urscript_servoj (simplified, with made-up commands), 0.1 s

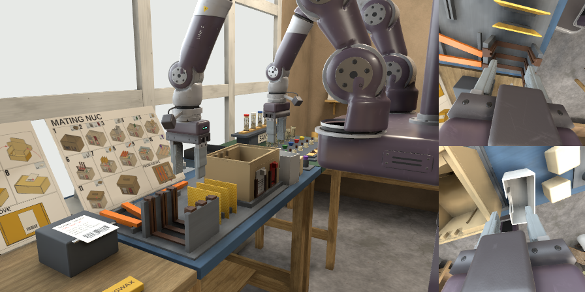R joints -1 18 31 103 0 28 6, 409 -185 156, -1 0 -100, -8 -100 0, 50. L joints 15 23 24 107 1 25 -101, 402 278 150, 1 -1 -100, -100 -8 -1, 56. Torso joints 757. Base. Camera -121 855 379, 58 -78 -21, -80 -60 -1
right: servoj([-0.0124, 0.3141, 0.5376, 1.8050, -0.0071, 0.4898, 0.1008])
right: rq_move(119)
left: servoj([0.2604, 0.3958, 0.4272, 1.8685, 0.0208, 0.4424, -1.7690])
left: rq_move(103)
set_torso([0.757])
set_base([0.000, 0.000, 0.0000])

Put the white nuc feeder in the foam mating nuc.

right: servoj([-0.0290, 0.2546, 0.5663, 1.8793, 0.0043, 0.4400, 0.1159])
left: servoj([0.2613, 0.3943, 0.4277, 1.8702, 0.0218, 0.4413, -1.7705])
set_base([0.000, 0.000, -0.0005])
